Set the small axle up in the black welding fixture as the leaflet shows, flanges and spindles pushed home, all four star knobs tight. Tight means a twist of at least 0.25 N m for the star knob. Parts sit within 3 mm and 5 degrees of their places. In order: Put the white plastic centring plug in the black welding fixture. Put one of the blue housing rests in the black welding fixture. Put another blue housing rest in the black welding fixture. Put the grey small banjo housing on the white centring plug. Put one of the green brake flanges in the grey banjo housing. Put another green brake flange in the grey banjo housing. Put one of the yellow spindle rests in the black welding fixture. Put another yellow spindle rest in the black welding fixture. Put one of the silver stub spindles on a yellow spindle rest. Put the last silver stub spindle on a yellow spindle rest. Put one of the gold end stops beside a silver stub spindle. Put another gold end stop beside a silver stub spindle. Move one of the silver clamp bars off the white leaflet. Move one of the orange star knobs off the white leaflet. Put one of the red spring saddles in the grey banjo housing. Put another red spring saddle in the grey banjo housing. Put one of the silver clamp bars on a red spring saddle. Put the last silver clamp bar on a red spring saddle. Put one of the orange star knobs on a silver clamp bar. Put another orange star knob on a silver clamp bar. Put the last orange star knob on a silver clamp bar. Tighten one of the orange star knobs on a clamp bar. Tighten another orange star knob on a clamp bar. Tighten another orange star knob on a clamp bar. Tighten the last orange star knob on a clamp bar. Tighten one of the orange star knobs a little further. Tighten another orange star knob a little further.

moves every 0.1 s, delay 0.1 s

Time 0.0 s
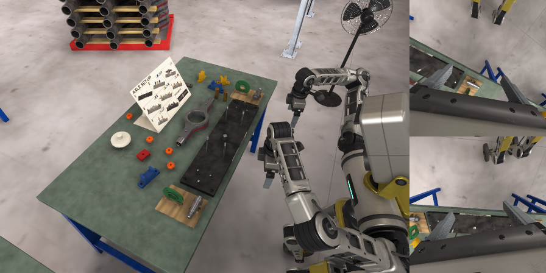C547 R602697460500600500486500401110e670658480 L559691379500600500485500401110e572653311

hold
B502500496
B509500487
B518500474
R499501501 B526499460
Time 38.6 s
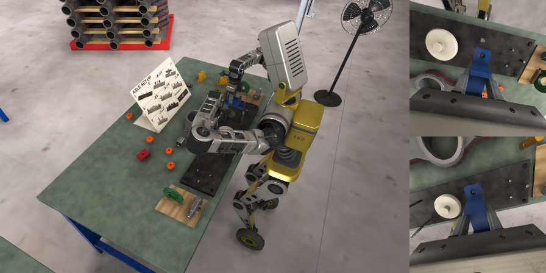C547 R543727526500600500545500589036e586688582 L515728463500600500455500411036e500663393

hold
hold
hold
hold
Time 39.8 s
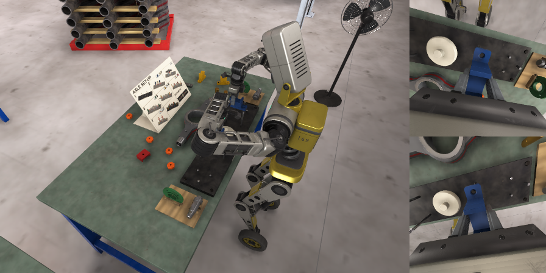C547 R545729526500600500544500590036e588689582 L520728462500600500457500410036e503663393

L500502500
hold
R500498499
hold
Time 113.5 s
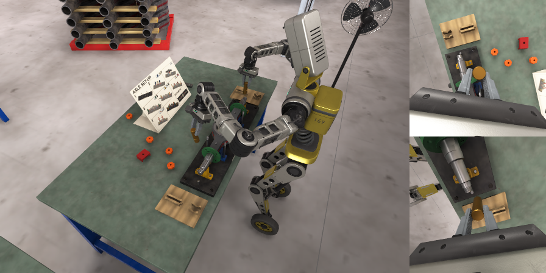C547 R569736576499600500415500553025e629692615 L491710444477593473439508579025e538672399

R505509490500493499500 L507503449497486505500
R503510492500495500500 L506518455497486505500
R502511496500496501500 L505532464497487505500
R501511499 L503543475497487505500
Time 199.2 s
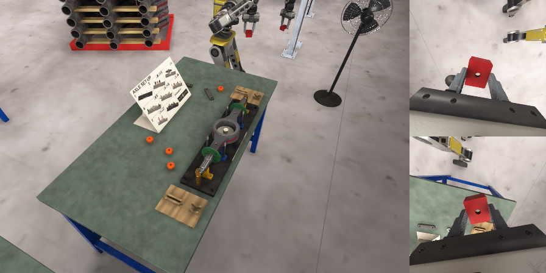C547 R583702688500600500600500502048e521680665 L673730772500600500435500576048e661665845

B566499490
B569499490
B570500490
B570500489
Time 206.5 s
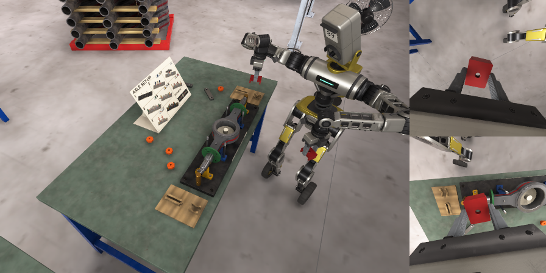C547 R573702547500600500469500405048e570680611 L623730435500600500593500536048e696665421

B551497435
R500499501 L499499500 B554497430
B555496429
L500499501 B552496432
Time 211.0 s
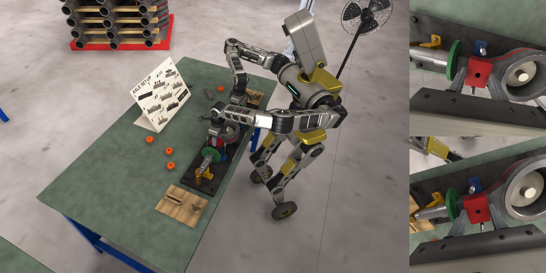C547 R548743524497600502456500410048e542681594 L518744464500600500543500590048e579673428

R501503500500500500500 L500503500
R501501500
hold
hold
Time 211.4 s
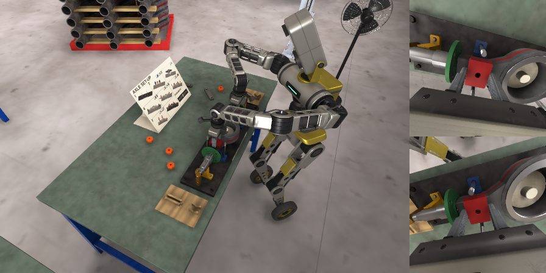C547 R548745524496600502456500410048e542682595 L518746464500600500544500590048e579674428

R501503500 L501503500e500498501
R501507500500500499500 L501507500501501501500
R501505500 L501505501
R501502500500500499510 L501503501500500500510
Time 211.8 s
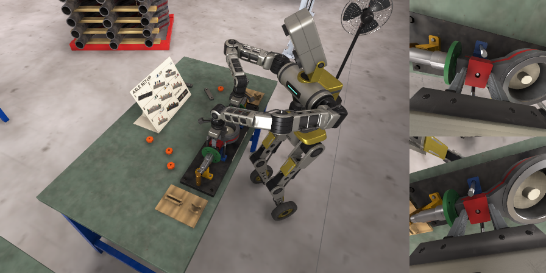C547 R548747524497600502456500410048e542683594 L518748464499600500544500590048e579674427

hold
hold
L500500499
hold
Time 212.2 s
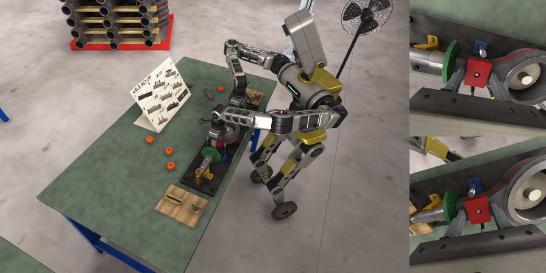C547 R548747524497600501456500410058e542683594 L519748464499600500544500590058e579674428

hold
hold
R500489500500504501500 L500499500
R498477503500509502500 L500498500
R493470515500518503500
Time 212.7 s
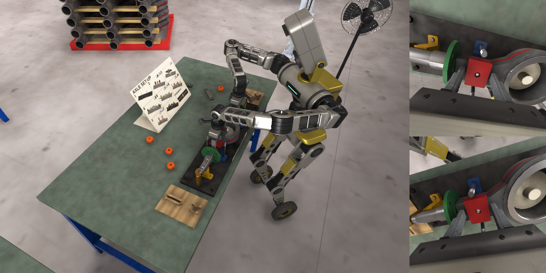C547 R548745524497600502454500411058e542682595 L519748464499600500544500590058e579674427

R488471529500526505503 L500498500
R484485540500530506500 L500498501
R481501546499531506500 L500498500
R479509549499531506500 L500498500
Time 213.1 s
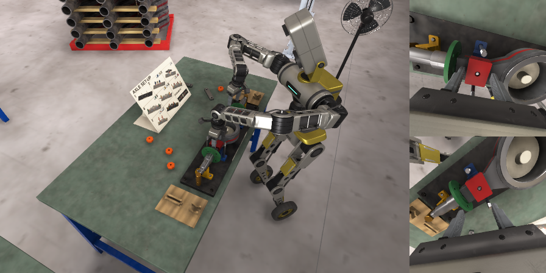C547 R543735535491600503426495433061e550680606 L519747464499600500544500590058e579673428

R480512549499531506500 L500497500
R480514549498531507500 L500496500
R480514548497530507500 L500496500
R479513548497530507500 L500495500
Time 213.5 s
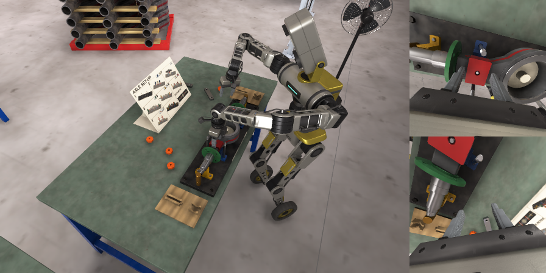C547 R534739557484598506404486475061e567686622 L519745464499600500544500590058e579673427

R477513547496530508500 L500495500
R475513546495530509500 L500495500
R473513545495530508500 L500495500
R471513543494530508500e514505504 L500495500
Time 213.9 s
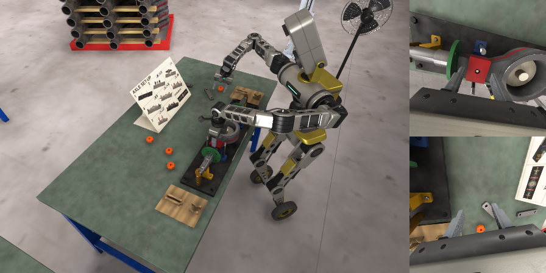C547 R524745578476597509406475522061e582689629 L519743464499600500544500590058e579672427

R469513541494530509500e509504502 L500495500
R466513540493529509500e502501499 L500495500
R464512538492529509500e495499497 L500495500
R462513536492529510500e489499496 L500497500
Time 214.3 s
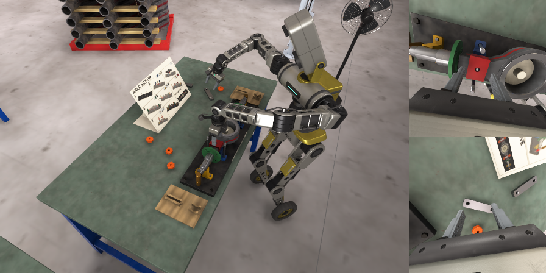C547 R510751597469594512429469563061e586690631 L519741464499600500544500590058e580671427

R460513534492528510500e484499495 L500497500
R459512533491528510500 L500496500
R458512532490528510500 L500496500
R458512531489528510500 L500497500
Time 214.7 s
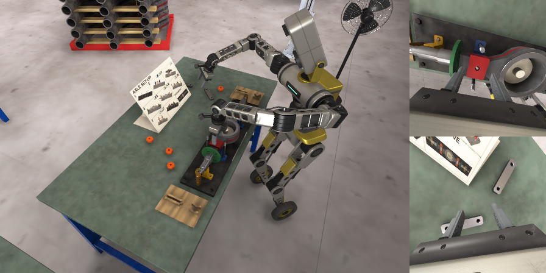C547 R493757613462591515468472591061e579690628 L519739464499600500544500590058e580670427

R458512531489528511500 L500498500
R459512531489527511500e468501483 L500498500
R460512530489526511500e466502478
R466508524491521509500 L500499500
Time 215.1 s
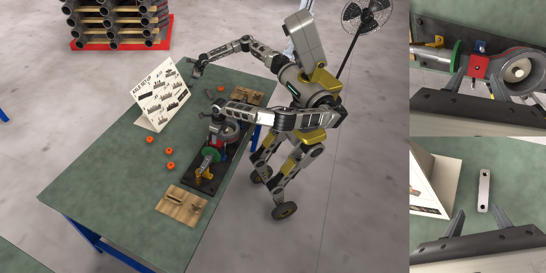C547 R475763627456588518513487598061e567690622 L519738464499600500544500590058e580669427

R476506516493515507500 L500499500
R486503507496507504500
R494500500499502502500 L500499500
hold
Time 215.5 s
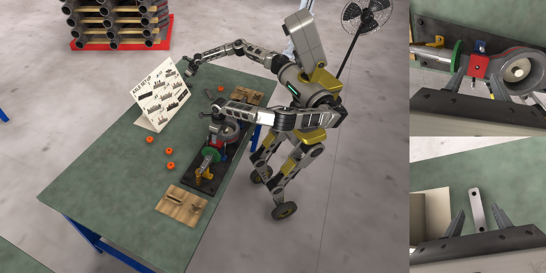C547 R464766635452585519537500593061e557692615 L519738464499600500544500590058e580669427

R500500499
hold
hold
R500501499
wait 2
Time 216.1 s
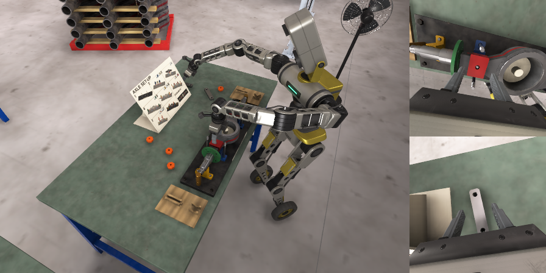C547 R464766635451585520537500593061e557692615 L519738464499600500544500590058e580669427

hold
R501506499500499499500
R501513499
R500517499499499500500
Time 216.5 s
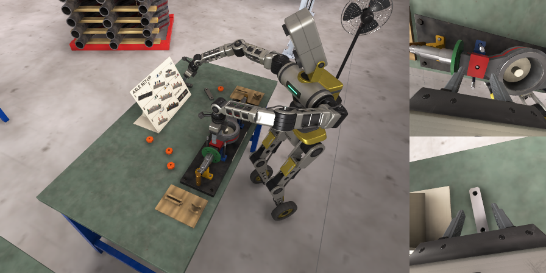C547 R464768635452585519536500593061e557693614 L519738464499600500544500590058e580669427

R501518499
R501516499500499500500
R500511500
R500505500
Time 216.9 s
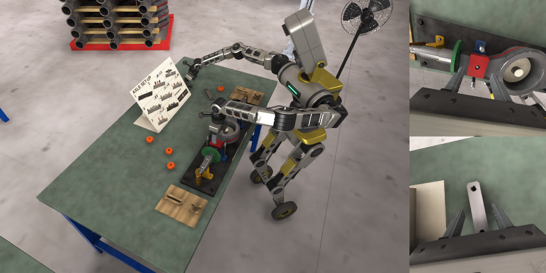C547 R465775634451586518535500594061e555696612 L519738464499600500544500590058e580669427

hold
R500500500
R500500500500500500460
R500500500500500500460
R500500500500500500460
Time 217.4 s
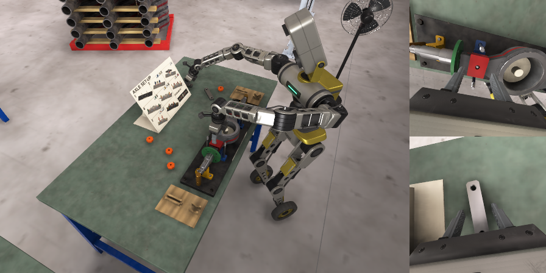C547 R465776634451585518535500594061e555697612 L519738464499600500544500590058e580669427

hold
hold
hold
R500500500500500500460
R500500500500500500490
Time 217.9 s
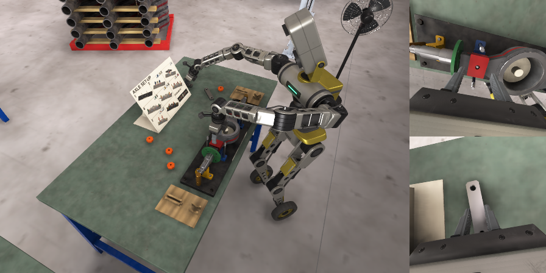C547 R465776634451585518535500594030e555697612 L519738464499600500544500590058e580669427

R500500500500500500490
R500500500500500500490
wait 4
R500490500
R502479498501497498500
R514469491504488493500
R530466483508478488500
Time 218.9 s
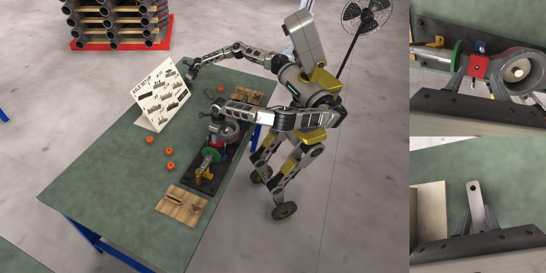C547 R465772634452586517533499594030e556695613 L518738464499600500544500590058e580669427

R539469478509472486500
R542473474508470486500
R542476472506470486500
R543477471505470486500
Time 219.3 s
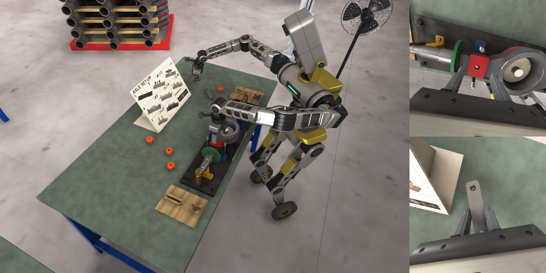C547 R483758623466593512487483598030e573689625 L519738464499600500544500590058e580669427

R541478468504469486500
R539479464503468487500
R536480460501468488500
R534482458500468488500
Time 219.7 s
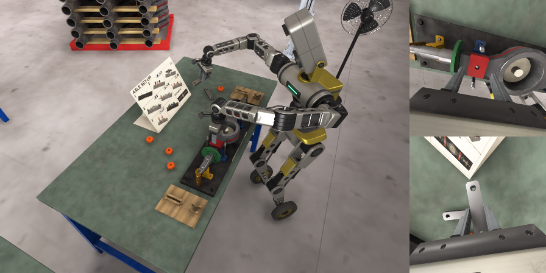C547 R499750611480598506447484583030e579689628 L519738464499600500544500590058e580669427

R532483455499467488500
R529484453498467489500
R527485452496467490500
R526486450495467490500
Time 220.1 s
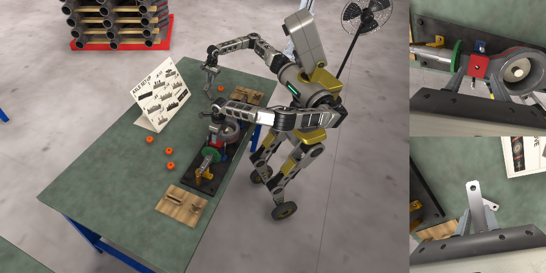C547 R513743592495600499412496547030e578688628 L519738464499600500544500590058e580669427

R525487449494468490500
R525487449492468491500e479492489 Le500501500
R525487450491468492500
R524486450490468493500
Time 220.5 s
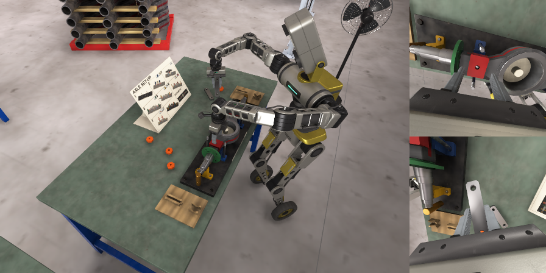C547 R524737571512599492401512500030e571686624 L519738464499600500544500590058e580669427

R525486449488468492500
R524486449487469493500
R524486449486469494500
R525488449484469494500e476492478
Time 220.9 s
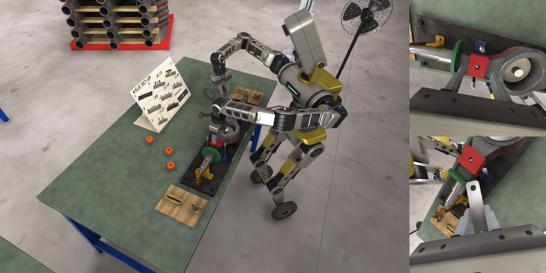C547 R535731549527595486414517452030e560683617 L519738464499600500544500590058e580669427

R525494449483470495500e476496476
R523502453483473495500e477501475
R516512468486479496500e484506482
R508518484490487498500e493507492
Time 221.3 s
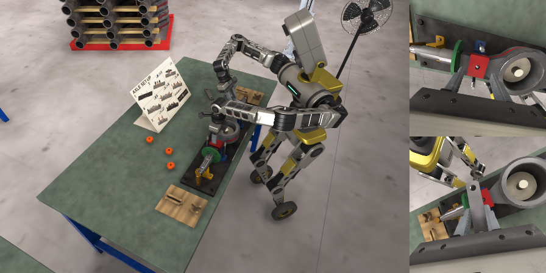C547 R545729528542588480445507417030e550681606 L519738464499600500544500590058e580669427

R503513494494494499500e497506496
R501503498498498499500
R500499500
hold
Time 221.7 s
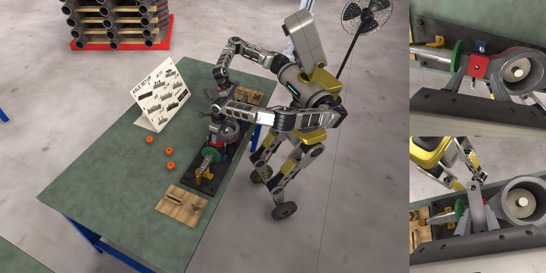C547 R547735524547585477456500410030e548683604 L519738464499600500544500590058e580669427

R500499500
hold
hold
R500498500
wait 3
R500500500
R500502500
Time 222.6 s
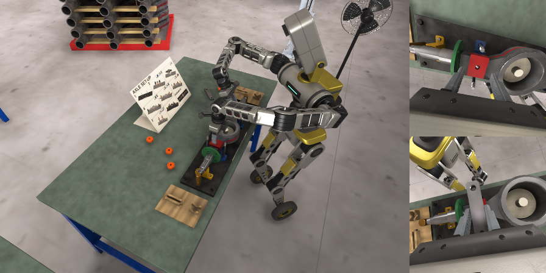C547 R547735524547585477456500410030e548683604 L519738464499600500544500590058e580669427

R501504500
R501505500
R500505500
R499505500
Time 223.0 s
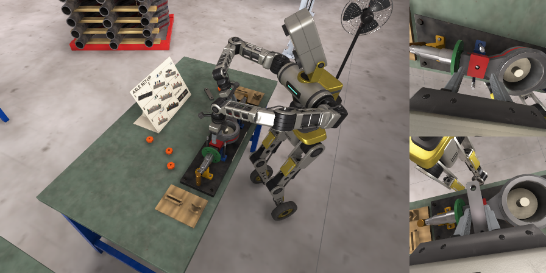C547 R548737524547585477456500410030e548684604 L519738464499600500544500590058e580669427

R500504500
R500504500
R500503500
hold
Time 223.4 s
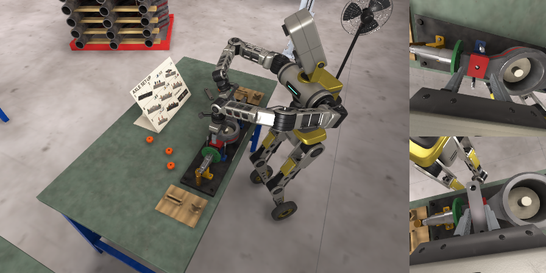C547 R547739524547585477456500410030e548685604 L519738464499600500544500590058e580669427

hold
R500503500
R500508500500499500500
R500510500
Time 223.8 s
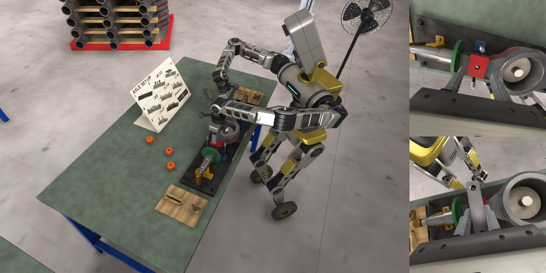C547 R547740524547585477456500410030e548685604 L519738464499600500544500590058e580669427

R500508500
hold
R501502500500500499517
hold
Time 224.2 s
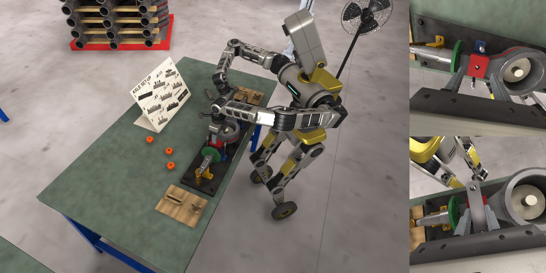C547 R547744524547586478457500410030e547687603 L519738464499600500544500590058e580669427

R500500500
hold
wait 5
R500500501
hold
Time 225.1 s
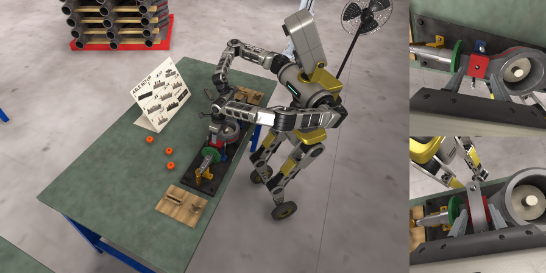C547 R547744524547585478457500410047e547687603 L519738464499600500544500590058e580669427

hold
hold
R499489500501501501500
R498478503502502502500
R493473514505506503500
